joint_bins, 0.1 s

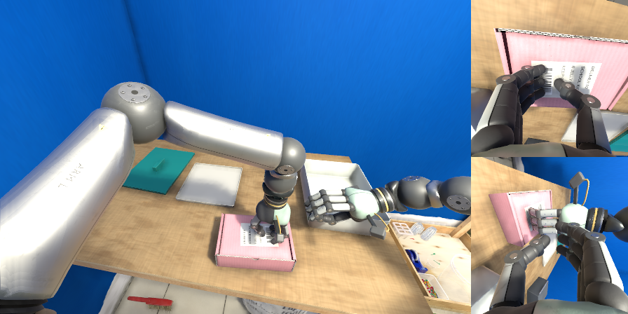R joints 107 64 -122 106 -20 49 60, 501 -145 185, -8 90 -43, -6 43 90, 12, tips 0 -8 144, 23 18 146, 0 22 147, -23 18 147. L joints 109 3 -113 94 -68 16 96, 489 -30 87, 1 2 -100, -10 100 2, 14, tips 0 17 145, 23 -15 146, 0 -15 146, -23 -14 146. Torso joints 733. Base. Camera 140 12 616, 80 14 -58, 17 -99 0

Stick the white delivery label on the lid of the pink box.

128 128 128 128 128 128 128 23 128 128 128 128 128 128 128 128 128 128 128 128 128 128 128 128 128 128 128 28 128 128 128 128 128 128 128 128 128 128 128 129 128 128 128 128
